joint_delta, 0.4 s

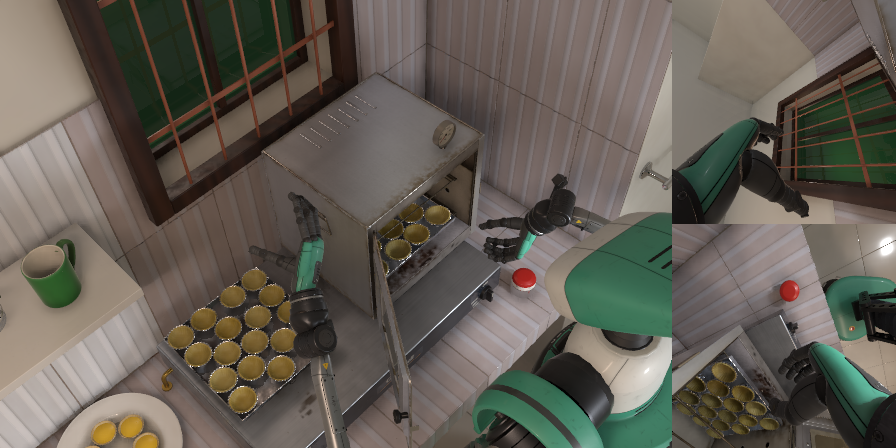R joints -10 43 1 127 -135 74 0, 441 -259 1071, 86 39 -34, -30 -15 -94, 37, tips 15 21 124, 21 73 125, 4 73 125, -12 73 122, -28 75 109. L joints 24 52 -12 116 -60 2 49, 565 227 1435, 97 6 22, 5 89 -46, 96, tips 15 12 123, 21 -106 124, 4 -106 125, -13 -107 122, -28 -104 102. Torso joints 446. Camera -191 694 2464, 50 -40 -76, -69 -72 -8

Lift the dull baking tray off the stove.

R500500500501500500500499t500500500i500500500m500501500r500501499l499499500 L486582416451231770322500t500500500i500500500m500500500l500500500
